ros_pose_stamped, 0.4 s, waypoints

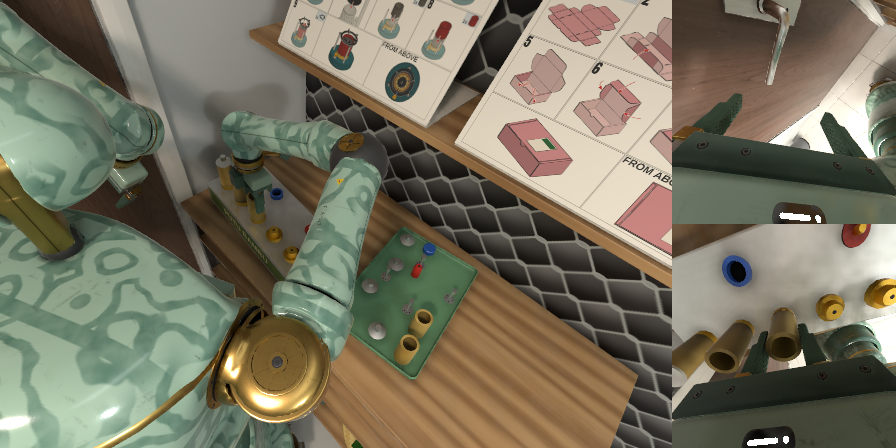R 482 27 135, -1 0 -100, -56 -83 1, 39. L 310 251 283, 2 67 -74, -25 -72 -65, 110. Base. Camera -32 -308 772, 63 15 -76, 32 -94 8
right_pose: {position: {x: 0.4824, y: 0.0273, z: 0.1354}, orientation: {x: 0.956, y: -0.294, z: -0.003, w: 0.003}}
right_gripper: {position: 0.0390}
left_pose: {position: {x: 0.3097, y: 0.2508, z: 0.2828}, orientation: {x: -0.925, y: 0.123, z: 0.035, w: 0.357}}
left_gripper: {position: 0.1100}
base: {forward: 0.0000, left: 0.0000, turn_left: 0.000}

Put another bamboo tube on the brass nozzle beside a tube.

right_pose: {position: {x: 0.4823, y: 0.0271, z: 0.1348}, orientation: {x: 0.956, y: -0.294, z: -0.002, w: 0.003}}
right_gripper: {position: 0.0540}
left_pose: {position: {x: 0.3096, y: 0.2507, z: 0.2829}, orientation: {x: -0.925, y: 0.123, z: 0.035, w: 0.357}}
base: {forward: -0.0001, left: 0.0001, turn_left: 0.000}
